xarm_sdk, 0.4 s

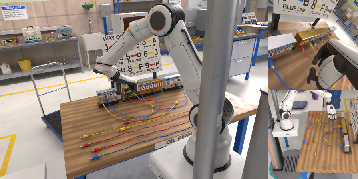R 617 67 77, -4 -2 -100, 33 -95 0, 2, tips 24 50 155, 25 84 157, 9 61 105, -14 57 93, -30 55 84. Base. Camera -311 472 590, 82 -41 -41, -47 -88 -6
arm.set_servo_cartesian([617.3, 67.1, 77.2, 179.9, 2.7, 19.1])
arm.set_gripper_position(12)
arm.move_thumb(24.3, 49.6, 154.5)
arm.move_index(25.4, 84.3, 156.8)
arm.move_middle(8.9, 61.3, 105.1)
arm.move_ring(-13.8, 57.4, 93.5)
arm.move_little(-30.1, 55.5, 84.4)
base.move(0.0, 0.0, 0.0)

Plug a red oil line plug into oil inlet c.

arm.set_servo_cartesian([577.2, 87.2, 75.8, 179.8, 1.0, 36.9])
arm.set_gripper_position(11)
arm.move_thumb(24.1, 48.9, 154.3)
arm.move_index(25.3, 83.6, 156.6)
arm.move_middle(8.6, 61.9, 105.0)
arm.move_ring(-13.8, 57.5, 93.5)
arm.move_little(-29.9, 55.6, 83.9)
